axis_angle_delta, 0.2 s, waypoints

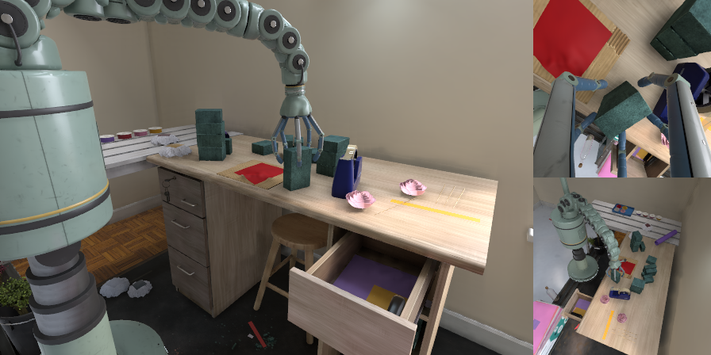R 621 -300 260, 10 -3 -99, -29 -96 0, 96, tips 0 -54 192, 54 -17 192, 32 44 191, -32 44 191, -53 -17 192. Camera -151 -786 523, 74 58 -34, 62 -78 0

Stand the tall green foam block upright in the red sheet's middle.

position: 0.0 0.0 0.0; gripper: 6.6; thumb: 0.0 1.2 0.0; index: -1.2 0.4 0.0; middle: -1.2 -1.6 0.0; ring: 1.2 -1.5 0.0; little: 1.1 0.4 0.0
